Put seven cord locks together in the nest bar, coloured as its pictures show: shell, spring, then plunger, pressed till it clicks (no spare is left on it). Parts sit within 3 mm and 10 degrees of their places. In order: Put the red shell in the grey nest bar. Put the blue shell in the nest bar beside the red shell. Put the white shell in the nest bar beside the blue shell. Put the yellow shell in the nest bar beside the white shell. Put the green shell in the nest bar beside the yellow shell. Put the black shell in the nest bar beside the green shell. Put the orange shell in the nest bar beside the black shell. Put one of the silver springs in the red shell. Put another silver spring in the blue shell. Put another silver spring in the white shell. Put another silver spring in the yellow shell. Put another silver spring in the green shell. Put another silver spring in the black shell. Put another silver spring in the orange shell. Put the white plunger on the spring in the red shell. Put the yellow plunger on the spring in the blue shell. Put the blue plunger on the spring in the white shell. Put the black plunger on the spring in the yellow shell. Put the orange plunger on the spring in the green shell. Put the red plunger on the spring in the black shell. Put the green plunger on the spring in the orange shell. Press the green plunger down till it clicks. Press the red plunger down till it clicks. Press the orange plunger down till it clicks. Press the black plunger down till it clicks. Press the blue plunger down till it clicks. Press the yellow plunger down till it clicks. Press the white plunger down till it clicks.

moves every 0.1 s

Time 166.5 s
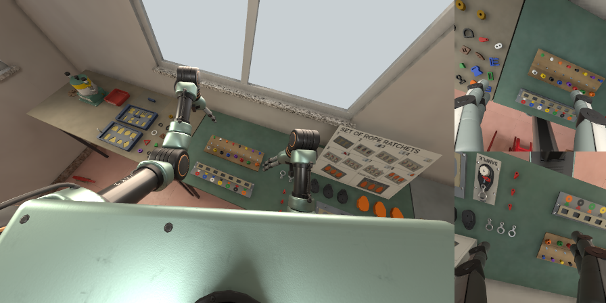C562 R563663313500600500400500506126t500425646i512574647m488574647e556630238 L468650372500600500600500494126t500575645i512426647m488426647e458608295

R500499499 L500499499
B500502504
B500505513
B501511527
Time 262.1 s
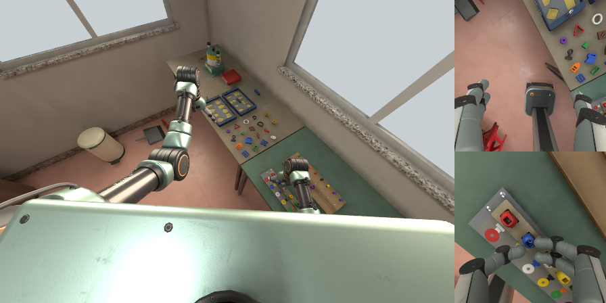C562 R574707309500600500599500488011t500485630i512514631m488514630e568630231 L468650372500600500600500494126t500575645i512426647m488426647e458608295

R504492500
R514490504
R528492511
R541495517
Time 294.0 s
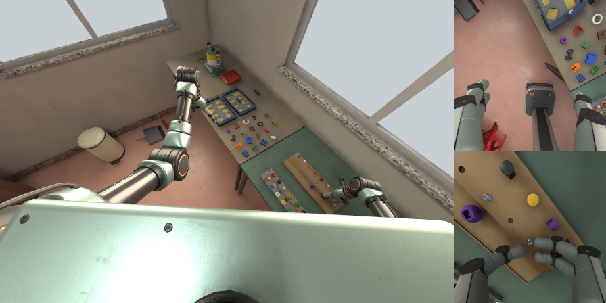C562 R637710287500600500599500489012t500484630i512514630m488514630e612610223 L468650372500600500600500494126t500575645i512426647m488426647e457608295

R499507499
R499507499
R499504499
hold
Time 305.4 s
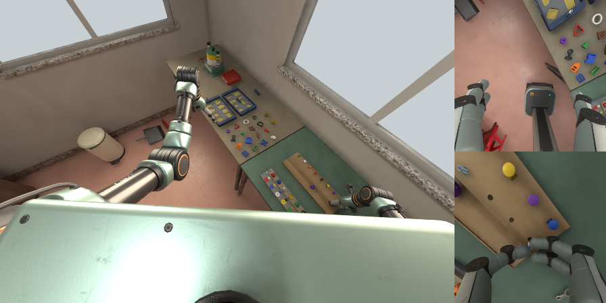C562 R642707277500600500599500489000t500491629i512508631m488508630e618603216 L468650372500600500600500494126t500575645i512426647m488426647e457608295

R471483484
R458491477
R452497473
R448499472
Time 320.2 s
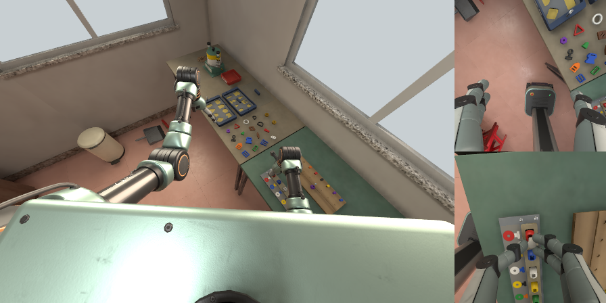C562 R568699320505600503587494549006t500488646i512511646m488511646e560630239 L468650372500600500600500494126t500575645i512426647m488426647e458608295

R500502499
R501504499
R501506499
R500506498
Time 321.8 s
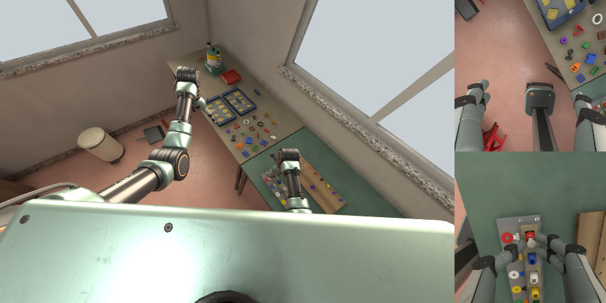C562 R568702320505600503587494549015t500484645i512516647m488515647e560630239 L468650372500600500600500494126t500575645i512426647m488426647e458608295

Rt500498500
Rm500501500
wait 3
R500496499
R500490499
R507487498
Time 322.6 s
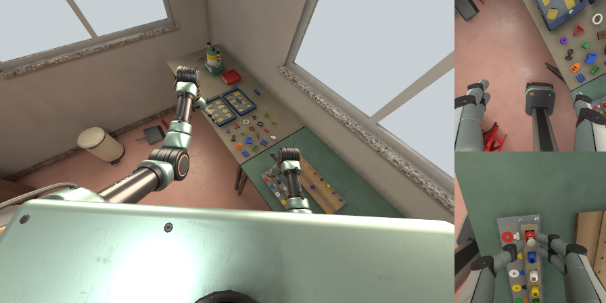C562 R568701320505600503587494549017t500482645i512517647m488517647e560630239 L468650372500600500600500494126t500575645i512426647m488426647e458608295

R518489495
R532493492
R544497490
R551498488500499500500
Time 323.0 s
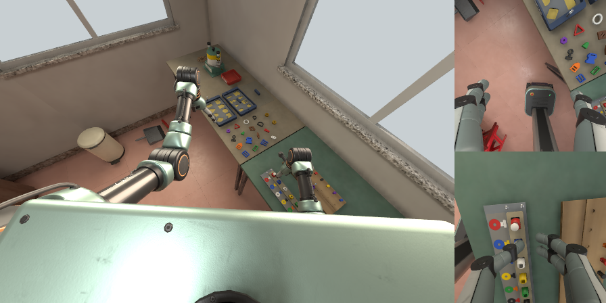C562 R580697317505600503587494549017t500482645i512517647m488517647e571630236 L468650372500600500600500494126t500575645i512426647m488426647e458608295

R553499487
R552499488500499500500
R553499488
R553499487500499500500
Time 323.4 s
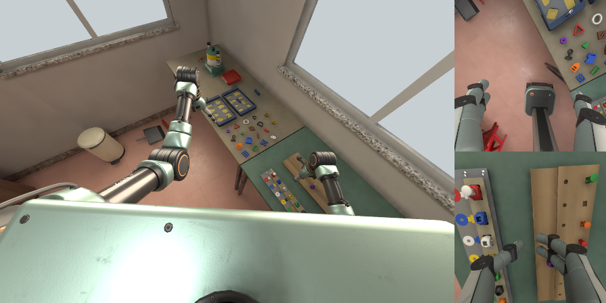C562 R601698312505600503586494551017t500482645i512517647m488517647e591624232 L468650372500600500600500494126t500575645i512426647m488426647e458608295

R553499487
R553499487500499500500
R552499488
R548500488
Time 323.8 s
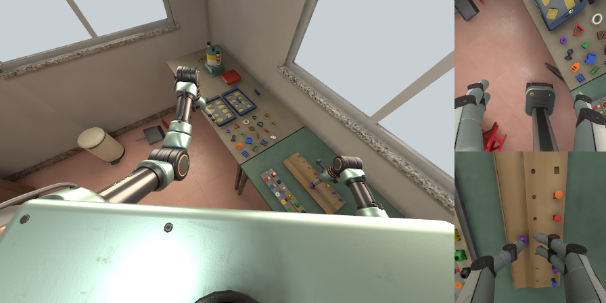C562 R624698307504600503585495552017t500482645i512517647m488517647e606616230 L468650372500600500600500494126t500575645i512426647m488426647e457608295

R544502489
R534504491
R523506495
R512506497
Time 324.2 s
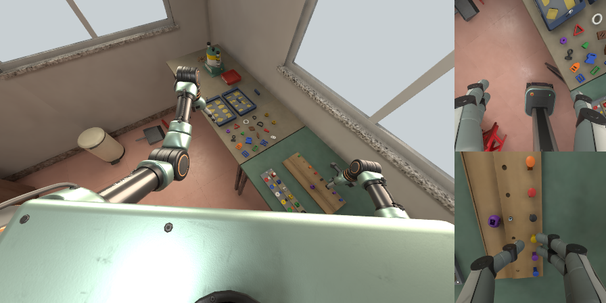C562 R639700303504600503586495552017t500482645i512517647m488517647e612611232 L468650372500600500600500494126t500575645i512426647m488426647e457608295

R504505498
R501503498
hold
R499499499
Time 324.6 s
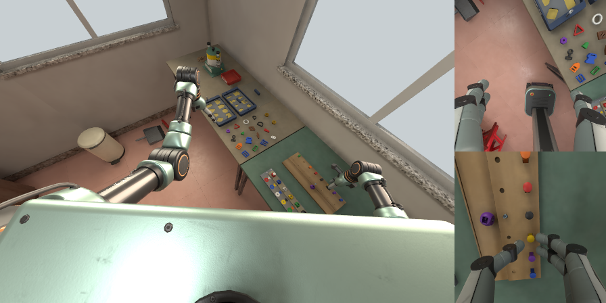C562 R640702303504600503585495552017t500482645i512517647m488517647e612611233 L468650372500600500600500494126t500575645i512426647m488426647e457608295

hold
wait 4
R499498499500499500500
R499499499
R499503499
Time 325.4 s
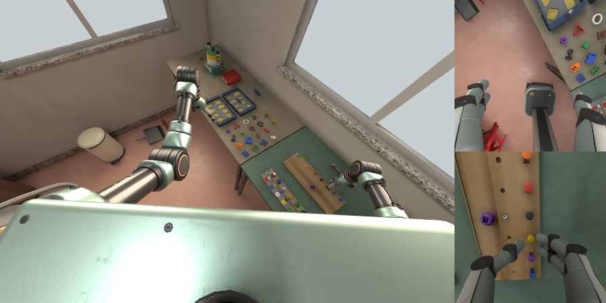C562 R640702303504600503585495552017t500482645i512517647m488517647e612612233 L468650372500600500600500494126t500575645i512426647m488426647e457608295

R499507500
R499509500
R500509500
R500507499
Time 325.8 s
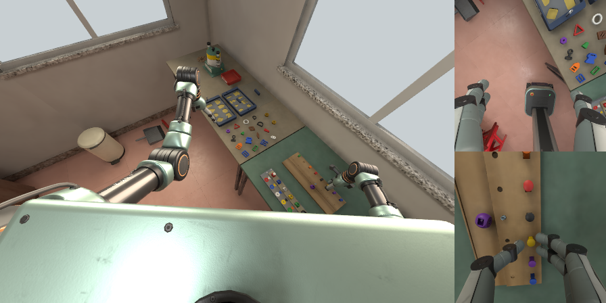C562 R640705303504600503585495552017t500482645i512517647m488517647e610613235 L468650372500600500600500494126t500575645i512426647m488426647e457608295

R499504499
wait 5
R499498499
hold
hold
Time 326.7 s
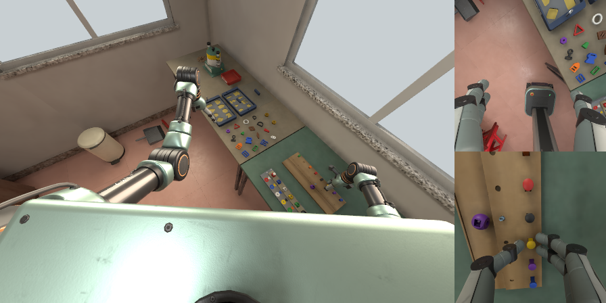C562 R640707303504600503585495552017t500482645i512517647m488517647e609614235 L468650372500600500600500494126t500575645i512426647m488426647e457608295

hold
Rt500505500i500495500m500495500
hold
Rt500505500i500495500m500495500
Rt500505500i500495500m500495500
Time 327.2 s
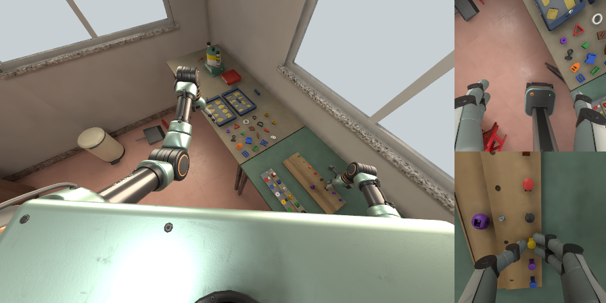C562 R640707303504600503585495552008t500487645i512512647m488512647e609614235 L468650372500600500600500494126t500575645i512426647m488426647e457608295

Rt500505500i500495500m500495500
Rt500500499i500495500m500499500
Rt500502499i500499499m500498499
Rm500499499
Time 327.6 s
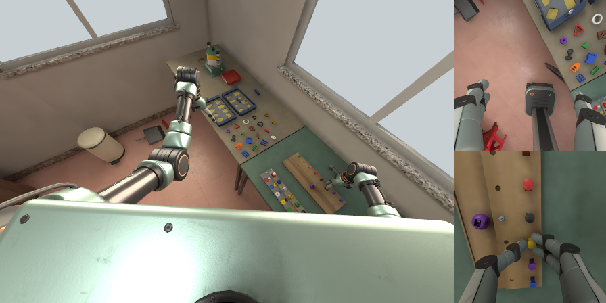C562 R640707303504600503585495552005t500487646i512510647m488511647e609614235 L468650372500600500600500494126t500575645i512426647m488426647e457608295

hold
hold
R498497499
R498494499
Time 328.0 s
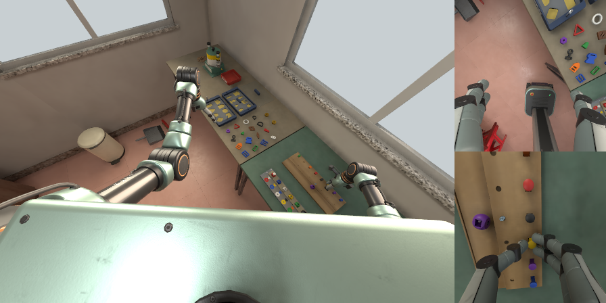C562 R640706303504600503585495552005t500488646i512511646m488511647e609614235 L468650372500600500600500494126t500575645i512426647m488426647e457608295

R499489499
R499484499
R493481499
R481479500
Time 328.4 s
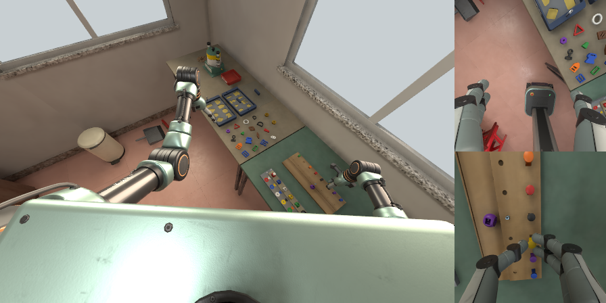C562 R638700303504600503585495552005t500488646i512511646m488511647e612612232 L468650372500600500600500494126t500575645i512426647m488426647e457608295

R466483502
R453491503
R444497504
R443499504
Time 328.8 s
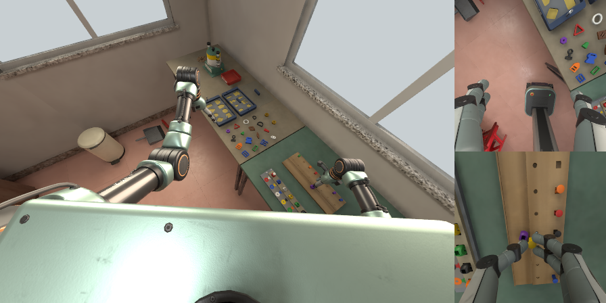C562 R619697305505600503585495552005t500488646i512511646m488511647e607615228 L468650372500600500600500494126t500575645i512426647m488426647e457608295

R443499505
R443499505
R443499504500501500500
R443499504
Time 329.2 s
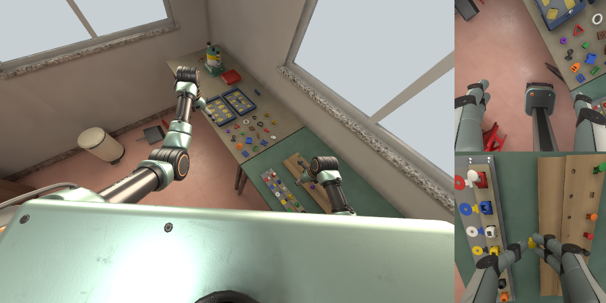C562 R595697308505600503585495552005t500488646i512511646m488511647e590624227 L468650372500600500600500494126t500575645i512426647m488426647e457608295

R445499504
R451499504
R460501503
R472502502
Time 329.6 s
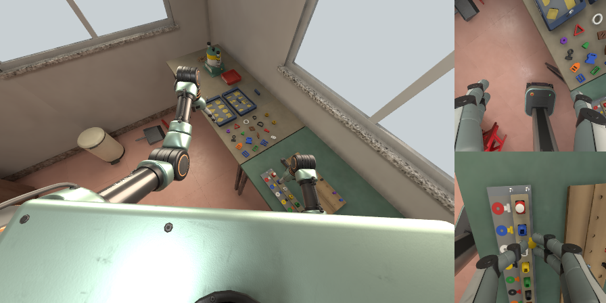C562 R577697310505600503586495552005t500488646i512511646m488511647e571630229 L468650372500600500600500494126t500575645i512426647m488426647e458608295

R482503500
R490503499
R496502499
hold
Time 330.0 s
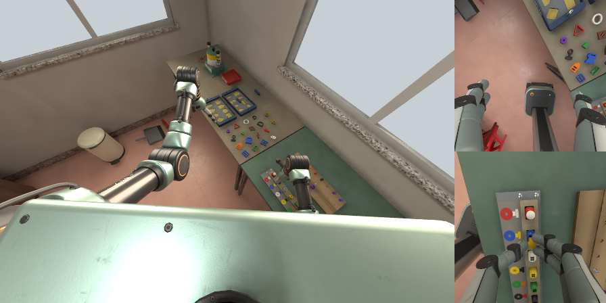C562 R573699310505600503585495552005t500488646i512511646m488511647e566630229 L468650372500600500600500494126t500575645i512426647m488426647e458608295

hold
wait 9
R501502499
R501505499
R501506499
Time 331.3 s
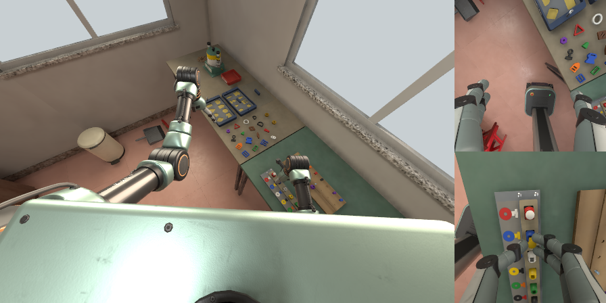C562 R574700310505600503585495552005t500488646i512511646m488511647e566630229 L468650372500600500600500494126t500575645i512426647m488426647e458608295

R500506499
R500504499
R499502499
hold
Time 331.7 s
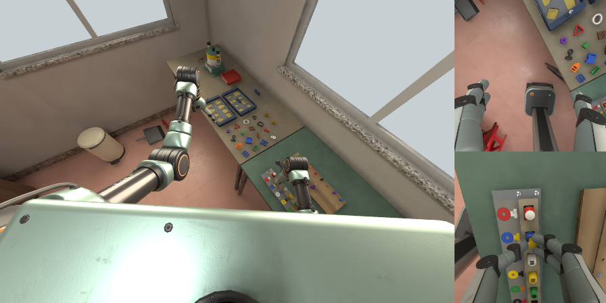C562 R574702310505600503585495552005t500488646i512511646m488511647e566630230 L468650372500600500600500494126t500575645i512426647m488426647e458608295

hold
hold
hold
Rt500501500
Rt500499500i500499500m500499500
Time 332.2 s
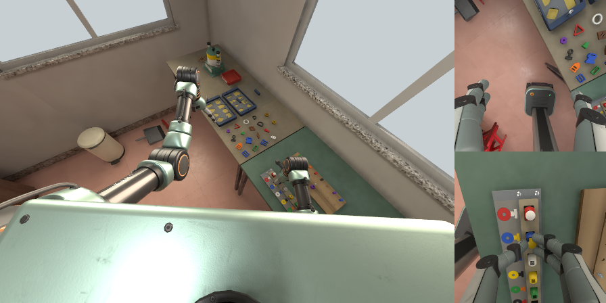C562 R574702310505600503585495552005t500488646i512511646m488511647e566630230 L468650372500600500600500494126t500575645i512426647m488426647e458608295

Rt500498500i500502500m500502500
Rt500497500i500503500m500503500
Rt500496500i500505500m500505500
Rt500496500i500505500m500505500
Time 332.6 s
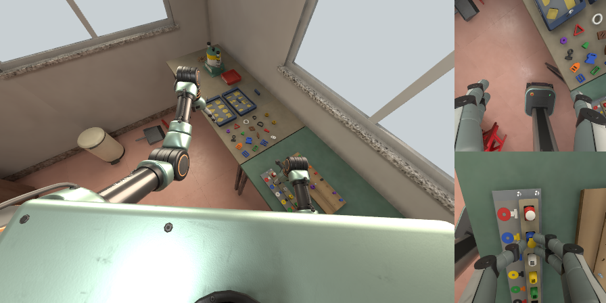C562 R574702310505600503585495552011t500485646i512513646m488514647e566630230 L468650372500600500600500494126t500575645i512426647m488426647e458608295

hold
hold
hold
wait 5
R500496499
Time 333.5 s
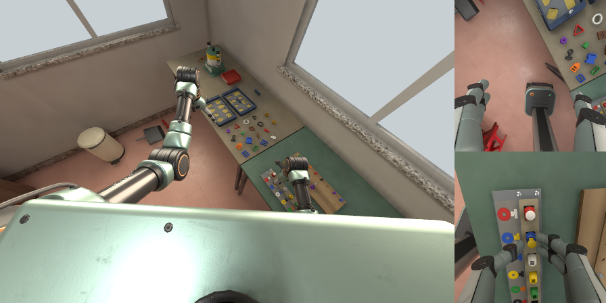C562 R574702310505600503585495552017t500482646i512517646m488517647e566630230 L468650372500600500600500494126t500575645i512426647m488426647e458608295

R500490499
R505487498
R515489494
R529493490
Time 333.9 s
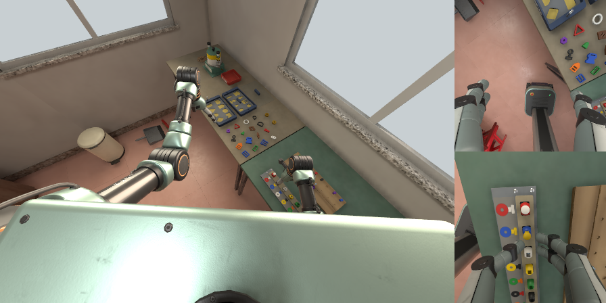C562 R578698308505600503585495552017t500482646i512517646m488517647e569630228 L468650372500600500600500494126t500575645i512426647m488426647e458608295

R541497486
R549499484
R550499483
R551499483
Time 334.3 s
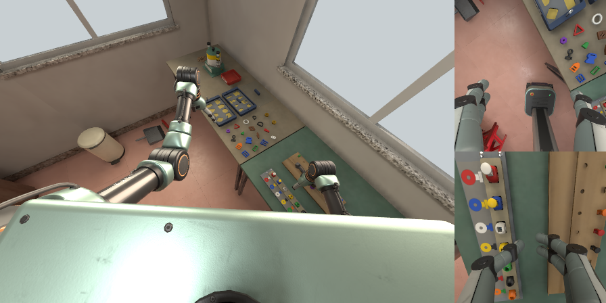C562 R597698302504600503585495552017t500482646i512517646m488517647e588625223 L468650372500600500600500494126t500575645i512426647m488426647e457608295

R549499483
R550499483
R549499484
R549499484
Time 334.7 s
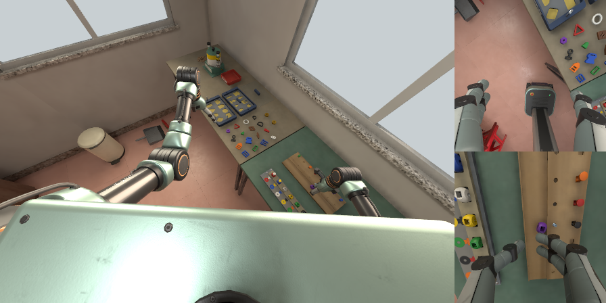C562 R616698296504600503585495552017t500482646i512517646m488517647e607614219 L468650372500600500600500494126t500575645i512426647m488426647e457608295

R550498483
R549499483
R549499483
R546500484
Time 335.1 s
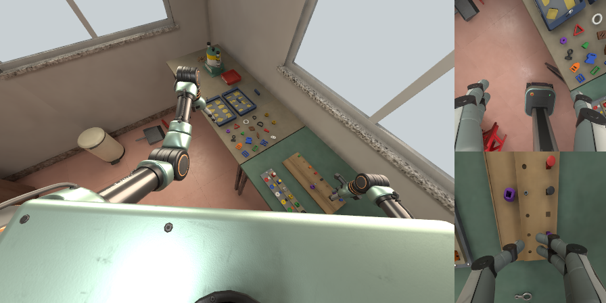C562 R639698289504600503586495552017t500482646i512517646m488517647e619602218 L468650372500600500600500494126t500575645i512426647m488426647e457608295

R539502487
R531504489
R520506492
R511506495
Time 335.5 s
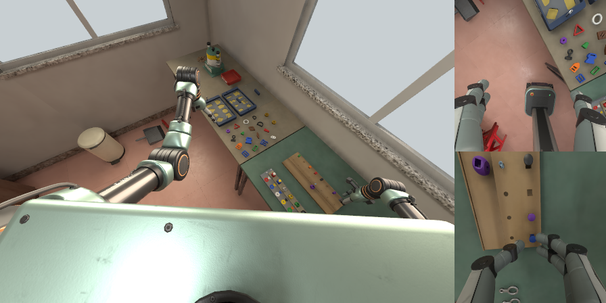C562 R651700285504600503585495552017t500482646i512517646m488517647e622599220 L468650372500600500600500494126t500575645i512426647m488426647e457608295

R504505498
R501503499
hold
hold
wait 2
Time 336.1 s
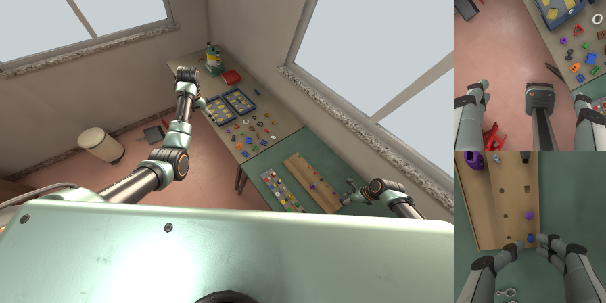C562 R652702285504600503585495552017t500482646i512517646m488517647e621601221 L468650372500600500600500494126t500575645i512426647m488426647e457608295

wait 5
R498498499
hold
hold
hold
R500503499
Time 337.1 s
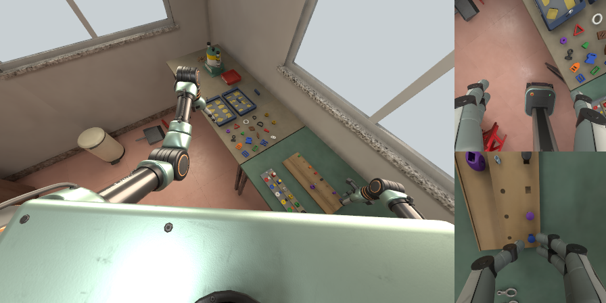C562 R651702285504600503585495552017t500482646i512517646m488517647e621601221 L468650372500600500600500494126t500575645i512426647m488426647e457608295

R500507499
R499510499
R499509499
R498507500
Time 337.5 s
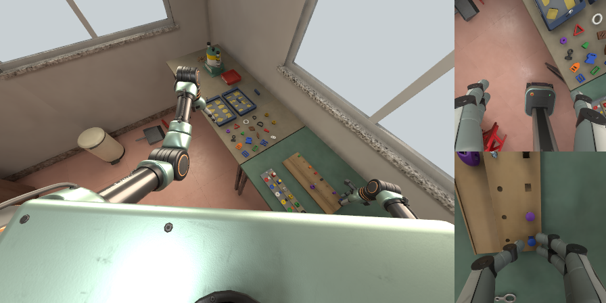C562 R651706284504600503586495552017t500482646i512517646m488517647e618604223 L468650372500600500600500494126t500575645i512426647m488426647e457608295

R499503499
R499500499
hold
hold
R500498500
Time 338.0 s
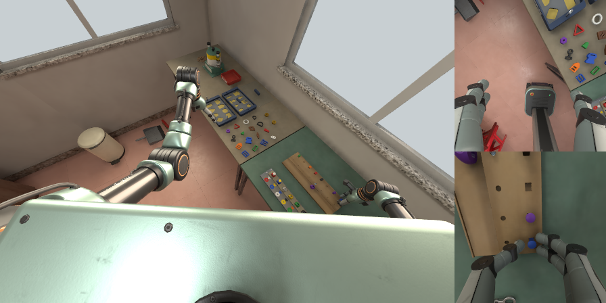C562 R651707285504600503585495552017t500482646i512517646m488517647e618605223 L468650372500600500600500494126t500575645i512426647m488426647e457608295

R500497500
R500498500
R499499499
R499500499
